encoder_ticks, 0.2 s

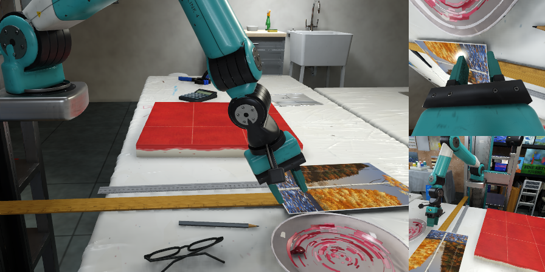R joints 25 54 106 -12 -4 -115, 728 -270 56, 45 1 -89, -89 -3 -45, 39. Torso joints 662. Camera 511 -900 389, 8 94 -33, 100 -8 1
2328,2659,3249,1916,2007,739,39,662

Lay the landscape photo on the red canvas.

2327,2665,3241,1918,2015,742,39,661
